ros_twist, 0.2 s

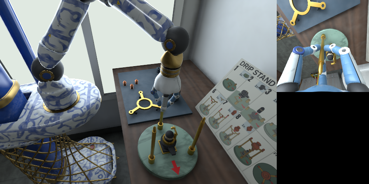R 480 -199 162, -2 3 -100, 61 -79 -4, 10, tips 0 -15 144, 10 6 144, -11 6 143. Base. Camera 311 -586 574, 14 75 -64, 98 -19 -1

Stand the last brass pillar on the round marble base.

twist: {linear: {x: 0.000, y: 0.000, z: 0.000}, angular: {x: 0.00, y: 0.00, z: 0.00}}
gripper: {position: 0.014}
thumb: {thumb_x: 0.000, thumb_y: 0.000, thumb_z: 0.000}
index: {index_x: 0.007, index_y: 0.002, index_z: 0.004}
middle: {middle_x: -0.007, middle_y: 0.001, middle_z: 0.005}
cmd_vel: {linear: {x: 0.000, y: 0.000}, angular: {z: 0.00}}
